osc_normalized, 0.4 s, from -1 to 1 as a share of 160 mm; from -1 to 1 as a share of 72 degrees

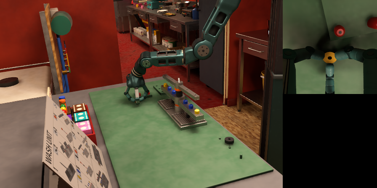R 561 48 892, 0 0 -100, -97 24 0, 24, tips 0 -21 136, 18 10 136, -17 10 136. Base. Camera 184 1394 1487, 24 -90 -37, -97 -22 -9

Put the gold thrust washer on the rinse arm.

[-0.037, 0.018, 0.191, 0.000, 0.000, 0.007, 0.88, 0.000, 0.000, 0.000, 0.000, 0.000, 0.000, 0.000, 0.000, 0.000, 0.000, 0.000, 0.000]
